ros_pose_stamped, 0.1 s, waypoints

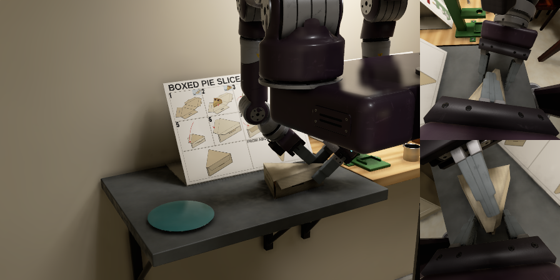R 389 -129 37, 28 65 -71, 92 -39 0, 57. L 402 -119 78, -9 -71 -70, -96 24 -12, 0. Base. Camera -523 661 522, 84 -44 -31, -48 -88 -5
right_pose: {position: {x: 0.3890, y: -0.1289, z: 0.0371}, orientation: {x: -0.771, y: -0.510, z: -0.320, w: 0.210}}
right_gripper: {position: 0.0574}
left_pose: {position: {x: 0.4021, y: -0.1193, z: 0.0784}, orientation: {x: 0.548, y: -0.741, z: 0.281, w: 0.269}}
left_gripper: {position: 0.0000}
base: {forward: 0.0000, left: 0.0000, turn_left: 0.000}

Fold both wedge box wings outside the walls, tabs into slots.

right_pose: {position: {x: 0.3889, y: -0.1284, z: 0.0336}, orientation: {x: -0.773, y: -0.510, z: -0.317, w: 0.207}}
right_gripper: {position: 0.0520}
left_pose: {position: {x: 0.4017, y: -0.1197, z: 0.0730}, orientation: {x: 0.548, y: -0.741, z: 0.281, w: 0.269}}
base: {forward: 0.0003, left: 0.0004, turn_left: 0.000}
